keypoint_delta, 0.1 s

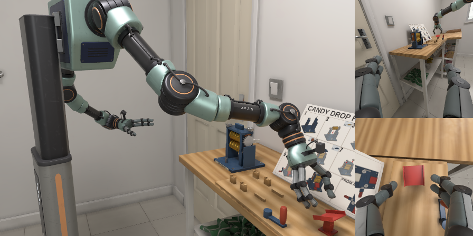R 372 396 730, 29 81 -51, -86 -1 -50, 70, tips 0 -44 145, 12 43 147, -12 43 147. L -186 408 1505, 85 2 -52, -51 19 -84, 126, tips 0 75 145, 12 -74 147, -12 -74 147. Base. Camera 1339, 0 23 97, 100 2 0

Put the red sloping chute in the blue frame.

R502510494505498503498499497t500500500i500500500m500499500 L500500500 B500500500
